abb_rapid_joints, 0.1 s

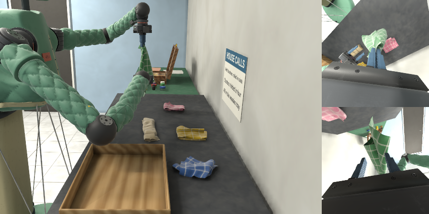R joints 55 26 -70 114 85 -29 -23, 619 235 1084, -1 98 -21, -100 -1 0, 53. L joints 86 69 -63 123 101 -110 7, 600 375 1273, 0 0 -100, 75 66 0, 2. Torso joints 755. Base. Camera 720 -1458 1431, 0 96 -29, 100 0 2
T_ROB_R: MoveAbsJ [55.0,25.6,-70.4,114.1,84.7,-28.7,-22.7], vmax, fine, tool0;
T_ROB_R: g_MoveTo 52.9;
T_ROB_L: MoveAbsJ [86.2,69.0,-62.9,122.9,101.5,-110.1,6.8], vmax, fine, tool0;
T_ROB_L: g_MoveTo 2.5;
Set_torso [754.9];
Set_base [0.0,0.0,0.0];

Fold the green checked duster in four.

T_ROB_R: MoveAbsJ [54.2,24.3,-69.8,113.0,85.9,-27.1,-24.7], vmax, fine, tool0;
T_ROB_L: MoveAbsJ [86.2,69.0,-63.0,122.9,101.6,-110.0,14.5], vmax, fine, tool0;
T_ROB_L: g_MoveTo 0.0;
